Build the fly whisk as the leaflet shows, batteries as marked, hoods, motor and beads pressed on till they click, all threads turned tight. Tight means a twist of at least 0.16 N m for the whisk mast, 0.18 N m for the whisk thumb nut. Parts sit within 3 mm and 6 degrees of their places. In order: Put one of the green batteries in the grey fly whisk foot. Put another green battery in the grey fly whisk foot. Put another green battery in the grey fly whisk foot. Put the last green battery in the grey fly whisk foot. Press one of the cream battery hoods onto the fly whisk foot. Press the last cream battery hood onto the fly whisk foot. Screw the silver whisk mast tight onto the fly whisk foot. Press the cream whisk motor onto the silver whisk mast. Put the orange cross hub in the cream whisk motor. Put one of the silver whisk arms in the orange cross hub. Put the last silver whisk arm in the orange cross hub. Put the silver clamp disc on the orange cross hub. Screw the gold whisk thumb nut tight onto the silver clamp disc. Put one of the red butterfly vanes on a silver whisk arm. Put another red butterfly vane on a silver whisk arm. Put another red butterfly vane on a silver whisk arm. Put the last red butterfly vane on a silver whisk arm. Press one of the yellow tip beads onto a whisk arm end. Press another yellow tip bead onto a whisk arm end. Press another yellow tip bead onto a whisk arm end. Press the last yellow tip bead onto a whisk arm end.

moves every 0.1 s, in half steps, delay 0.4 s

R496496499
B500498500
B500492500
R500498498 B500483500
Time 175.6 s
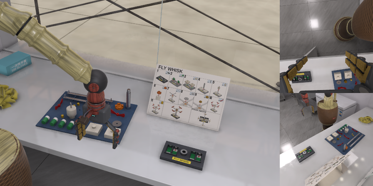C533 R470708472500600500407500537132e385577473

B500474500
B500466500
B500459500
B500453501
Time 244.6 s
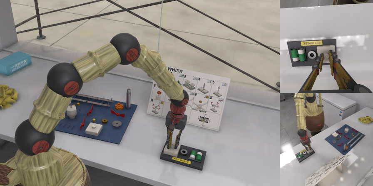C533 R554762529499600499406500534020e492615490

R496502499
R496496499
R496490499
hold
R496488499
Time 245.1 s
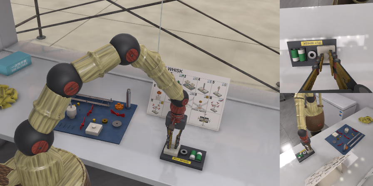C533 R554762529499600499406500534020e493616491

hold
hold
R496488499500500500510
hold
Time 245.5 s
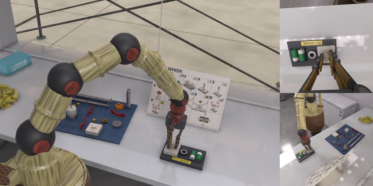C533 R554762529499600499406500534020e492615490

hold
hold
hold
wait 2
R500500498
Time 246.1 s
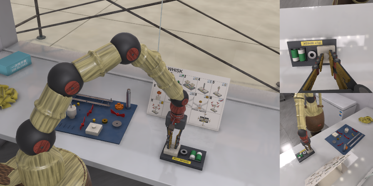C533 R554762529500600499406500534020e492615490

hold
hold
hold
R491476502
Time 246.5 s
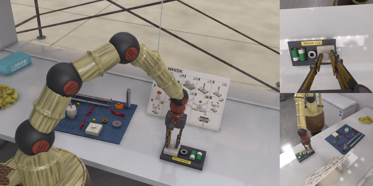C533 R553760529499600499406500534030e491614490

R480456505502500500505
R451456517
R415474527500498500500
R395490534
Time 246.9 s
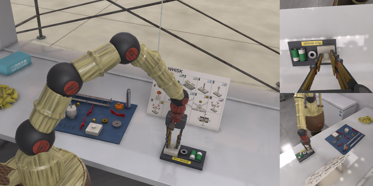C533 R553761529499600499406500534030e492614490

R394496538500496500500
R392500535
R394498536
R392498535500498502500
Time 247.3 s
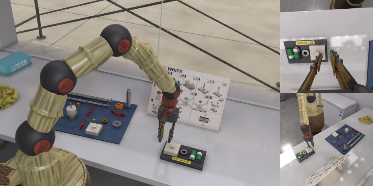C533 R541754533500600500406500533030e484607490

R392500535500496502500
R394500538502496500500
R394498536
R392498535501498502500
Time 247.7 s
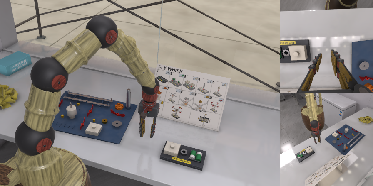C533 R519754541500600499405500532035e473602494

R392498535
R394500538501496502500
R394500538
R394500536
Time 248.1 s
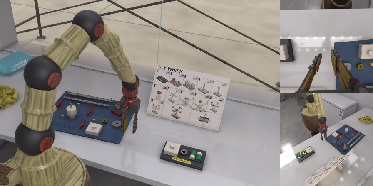C533 R497754549501600500405501530035e461599498

R397500534500498502500
R403502534500496502500
R412508530
R437512522501498502500
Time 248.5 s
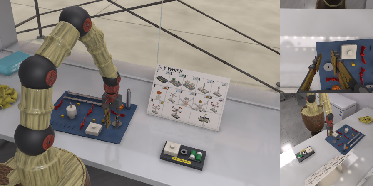C533 R475755557501600500404501528035e450598503

R462514511
R486510505
R496506501
hold
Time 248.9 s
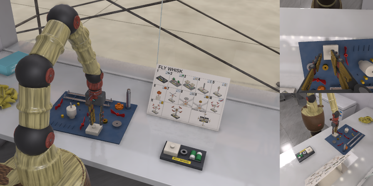C533 R455756564501600499403501526035e439598507

hold
hold
hold
hold
